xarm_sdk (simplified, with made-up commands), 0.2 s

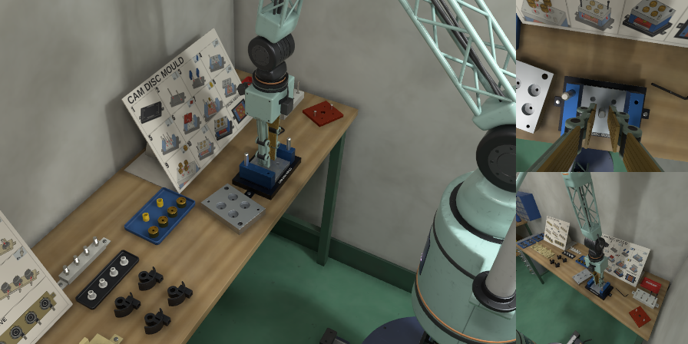R 625 -71 67, 1 0 -100, 0 -100 0, 24. Camera 54 994 1122, 36 -64 -68, -87 -50 1
arm.set_servo_cartesian([625.1, -71.2, 66.6, -179.9, -0.4, 0.1])
arm.set_gripper_position(118)

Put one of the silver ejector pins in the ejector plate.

arm.set_servo_cartesian([628.7, -82.6, 103.2, -180.0, -0.3, 0.1])
arm.set_gripper_position(89)
